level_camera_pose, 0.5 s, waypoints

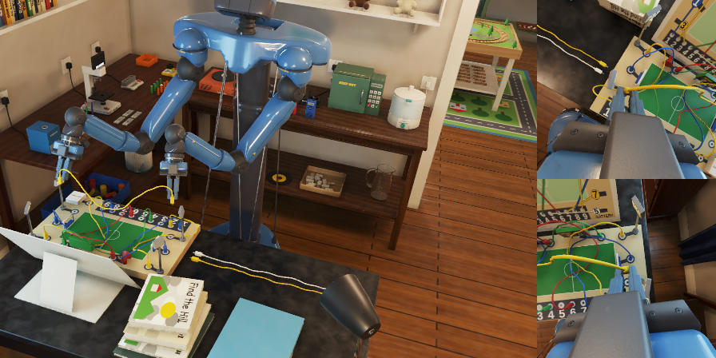R -676 1088 1589, -18 86 -48, -97 -7 23, 12. L -261 1096 1520, 2 83 -55, -100 -3 -8, 12. Base. Camera 1306, 4 55 84, 100 -8 0
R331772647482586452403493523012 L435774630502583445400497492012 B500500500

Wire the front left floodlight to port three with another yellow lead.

R339779644485585449404500528000 L432798630505585447400500490000
